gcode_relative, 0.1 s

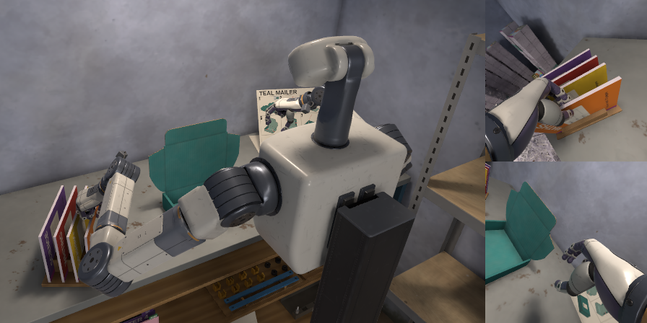R 612 -316 1156, 23 13 -96, 84 48 27, 47, tips 15 16 125, 24 77 125, 7 78 126, -10 40 66, -21 39 59. L 578 378 1016, 15 -7 -99, -46 -89 0, 4, tips 15 -36 125, 24 -55 126, 6 -56 124, -10 -40 66, -22 -39 60. Base. Camera -527 625 1923, 69 -49 -54, -53 -84 8

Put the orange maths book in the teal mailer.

T1 G91 G1 X0.0 Y0.0 Z0.0 A0.0 B0.0 C0.0 S47.6
T2 G91 G1 X0.0 Y0.0 Z0.0 A0.0 B0.0 C0.0 S0.0
T2 M100 (thumb) 2.1 -13.3 -10.2
T2 M100 (index) -1.0 7.4 -4.1
T2 M100 (middle) 0.0 6.4 -4.2
T2 M100 (ring) 0.0 0.0 -1.0
